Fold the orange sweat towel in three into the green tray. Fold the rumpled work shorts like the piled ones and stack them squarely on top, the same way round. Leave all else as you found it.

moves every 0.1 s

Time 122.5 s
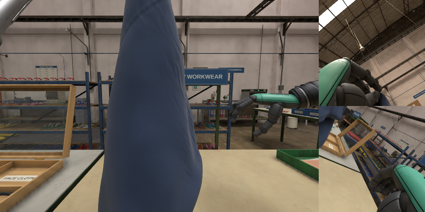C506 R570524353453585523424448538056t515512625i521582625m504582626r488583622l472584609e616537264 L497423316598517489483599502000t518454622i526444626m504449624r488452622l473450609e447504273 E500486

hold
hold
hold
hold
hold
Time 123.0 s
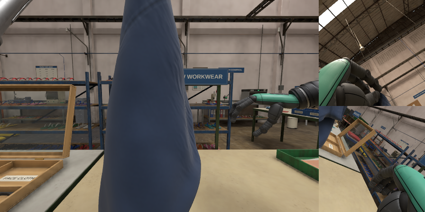C506 R570524353453585523424448538056t515512625i521582625m504582626r488583622l472584609e616537264 L497423316598517489483599502000t518454622i526444626m504449624r488452622l473450609e447504273 E500486

hold
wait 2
R499498498500499501500
R497496496501497503500r500499500l500499500
R495493494502495506500t500504500i500497500m500498500
R493492492503493509500t500501500i500499500m500499500
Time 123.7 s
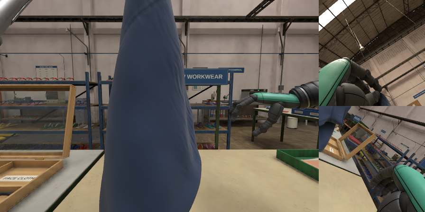C506 R569522352449583523424444534055t515512625i521581625m504582626r488582622l472584609e616538264 L497423316598517489483599502000t518454622i526444626m504449624r488452622l473450609e447504273 E500486

R492490490503491510500t500504500i500498500m500498500
R491490490503491510500t500501500r500499500l500499500
R490489490503491511500t500499500i499500500
R489490490503491511500t500499500i500501500
R490490490503491511500i501500500e496511507
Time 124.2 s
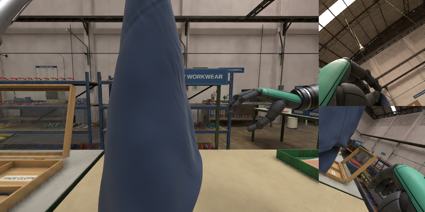C506 R563517347432571518432430520051t515514625i521580625m504580626r488581622l472583609e616542265 L497423316598517489483599502000t518454622i526444626m504449624r488452622l473450609e447504273 E500486

R490489490503491511500i500499500r500499500e494514508
R490490491502491511500i500499500e491516511
R490491491502491510500e491514510
R493493493502493507500e493510506
R496495495502496505500e495508505
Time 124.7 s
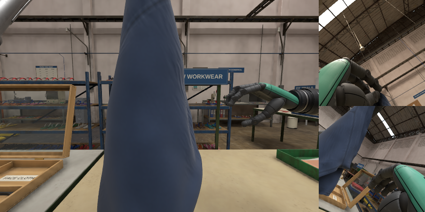C506 R558512342419558509442419508051t515514625i521579625m504580626r488580622l472583609e613548269 L497423316598517489483599502000t518454622i526444626m504449624r488452622l473450609e447504273 E500486

R498496497501498503500
hold
hold
hold
hold
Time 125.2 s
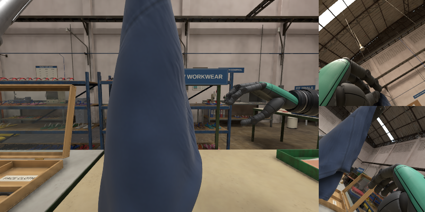C506 R558511342417556508445417506051t515514625i521579625m504580626r488580622l472583609e612549270 L497423316598517489483599502000t518454622i526444626m504449624r488452622l473450609e447504273 E500486

hold
hold
hold
hold
hold
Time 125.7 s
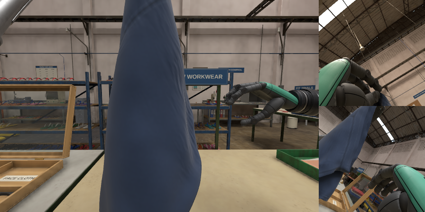C506 R558511342417556508444417506051t515514625i521579625m504580626r488580622l472583609e612549270 L497423316598517489483599502000t518454622i526444626m504449624r488452622l473450609e447504273 E500486

hold
hold
hold
hold
hold
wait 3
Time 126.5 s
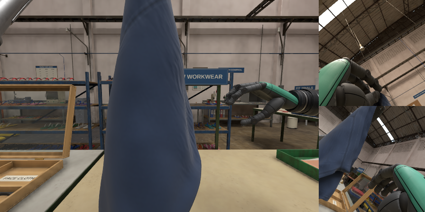C506 R558511342417556508444417506051t515514625i521579625m504580626r488580622l472583609e612549270 L497423316598517489483599502000t518454622i526444626m504449624r488452622l473450609e447504273 E500486

hold
hold
hold
hold
hold
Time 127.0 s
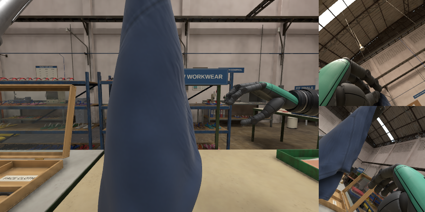C506 R558511342417556508444417506051t515514625i521579625m504580626r488580622l472583609e612549270 L497423316598517489483599502000t518454622i526444626m504449624r488452622l473450609e447504273 E500486

hold
hold
hold
hold
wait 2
R499499500498500500500
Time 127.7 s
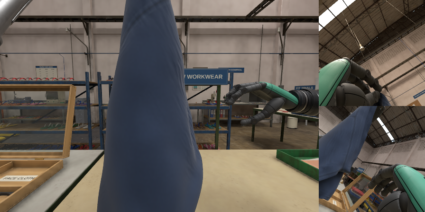C506 R558511342417556508444417506051t515514625i521579625m504580626r488580622l472583609e612549270 L497423316598517489483599502000t518454622i526444626m504449624r488452622l473450609e447504273 E500486

R498499500496500500500
R496499501493500501500e495504505
R496498502491500501500e491506508
R495498503488499501500e489504509
R494497503485499501500
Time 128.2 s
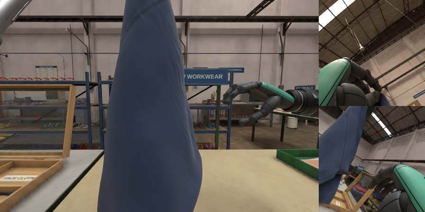C506 R556511342417556501445418516051t515514625i521579625m504580626r488580622l472583609e609551272 L497423316598517489483599502000t518454622i526444626m504449624r488452622l473450609e447504273 E500486

R492497503483500501500
R491496504481500502500
R491497504480500502500
R492497504480500502500
R492497504480500501500
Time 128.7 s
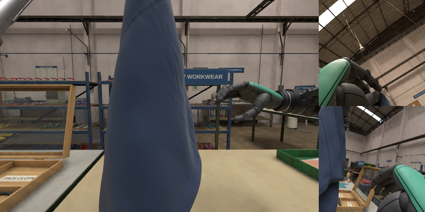C506 R552509344416551482447426542051t515514625i521579625m504580626r488580622l472583609e606549275 L497423316598517489483599502000t518454622i526444626m504449624r488452622l473450609e447504273 E500486

R492497504480499502500
R491497504480499502500
R491497504480500502500
R491497504480500502500
R492498504480500502500
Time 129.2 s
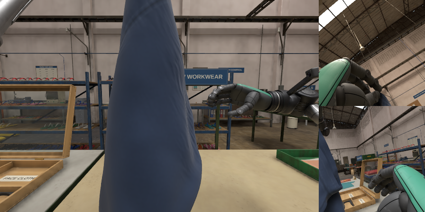C506 R548508345415539465448444565051t515514625i521579625m504580626r488580622l472583609e603547277 L497423316598517489483599502000t518454622i526444626m504449624r488452622l473450609e447504273 E500486

R492498504480499502500
R492497503480499501500
R491497503480500501500
R491498503480500502500
R492498503481500502500
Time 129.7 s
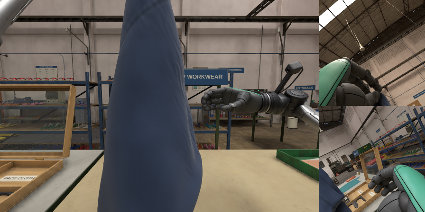C506 R544506347414524454448466579051t515514625i521579625m504580626r488580622l472583609e601547278 L497423316598517489483599502000t518454622i526444626m504449624r488452622l473450609e447504273 E500486

R492498503481499502500
R492497503482500502500
R492499502483500501500
R494499501486500501500
R496498501489500501500
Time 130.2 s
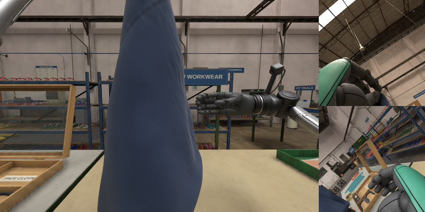C506 R540505348414507449448492585051t515514625i521579625m504580626r488580622l472583609e600546279 L497423316598517489483599502000t518454622i526444626m504449624r488452622l473450609e447504273 E500486

R497498501492500501500e496503503
R497499500495499500500
R498500500497499500500
hold
hold
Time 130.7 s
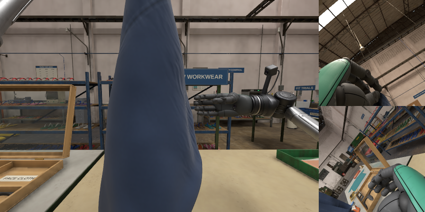C506 R539505349415500448448501585051t515514625i521579625m504580626r488580622l472583609e599547279 L497423316598517489483599502000t518454622i526444626m504449624r488452622l473450609e447504273 E500486

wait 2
R500499499
hold
R499500499
R497502500499499501500i500501500
R493504502498497502500
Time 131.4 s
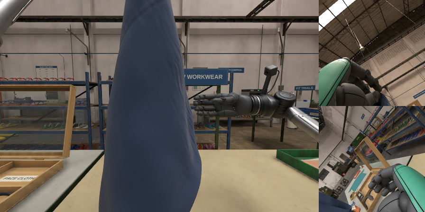C506 R538505349415500447447501585051t515514625i521580625m504580626r488580622l472583609e598547280 L497423316598517489483599502000t518454622i526444626m504449624r488452622l473450609e447504273 E500486

R489506503496494502500t500499500m500501500r500501500l500501500
R485507503495492502500i500501500
R483509503494491503500
R482509502494490504500t500498500i500502500m500502500r500502500l500502500
R481509502493490504500t500499500i500501500m500501500r500501500l500501500
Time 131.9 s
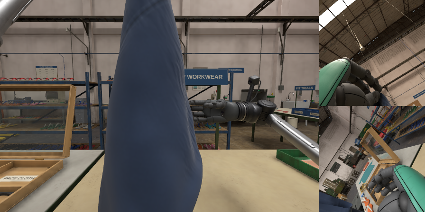C506 R532509350423490437436505577053t515513625i521581625m504581626r488581622l472584609e589547284 L497423316598517489483599502000t518454622i526444626m504449624r488452622l473450609e447504273 E500486

R481508502493490504500t500498500i500502500m500502500r500502500l500502500
R481508502493490504500t500498500
R486505500495492503500e471494507
R493501499e481499504
Re490503502
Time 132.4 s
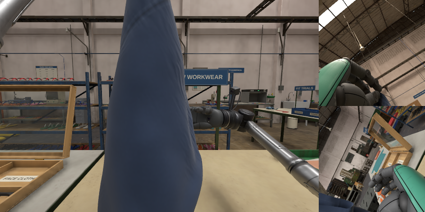C506 R525512350433480428426508566057t515511625i521583625m504583626r488583622l472586609e576545288 L497424316598517489483599502000t518454622i526444626m504449624r488452622l473450609e447505274 E500486

hold
Re494504502
hold
Re491504502
R496499500499498501500t500499500i500501500m500501500r500502500l500501500
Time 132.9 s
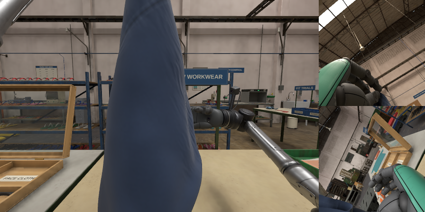C506 R525511350433480428426508566058t515510625i521583625m504583626r488583622l472586609e573547288 L497423316598517489483599502000t518454622i526444626m504449624r488452622l473450609e447504273 E500486

R489501499496494502500
R487502497495493502500t500499500i500501500m500501500
Ri500501500e490483500
Rm500501500
R501498499
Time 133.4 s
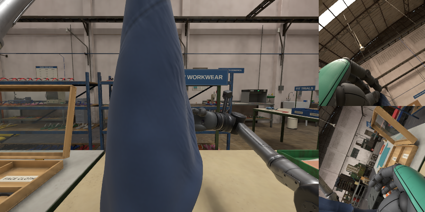C505 R521512350439475425421510561060t515510625i521584625m504584626r488585622l472587609e567539289 L497424316598517489483599502000t518454622i526444626m504449624r488452622l473450609e447505274 E500486

hold
hold
hold
hold
hold
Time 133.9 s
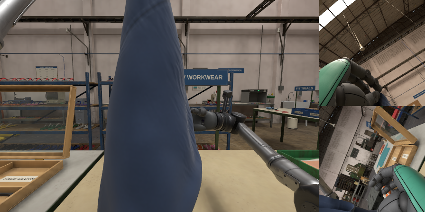C505 R521512350439475425421510561060t515509625i521584625m504585626r488585622l472587609e567539289 L497424316598517489483599502000t518454622i526444626m504449624r488452622l473450609e447505274 E500486

hold
hold
hold
hold
hold
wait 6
